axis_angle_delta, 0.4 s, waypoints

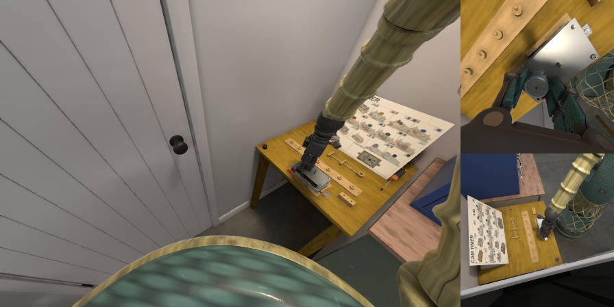R 647 -252 876, 1 0 -100, -95 31 -1, 47. Camera 130 14 1413, 69 12 -72, 17 -98 0

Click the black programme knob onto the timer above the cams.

position: 0.3 0.2 1.5; rotation: 0.07 0.11 0.99 1.0
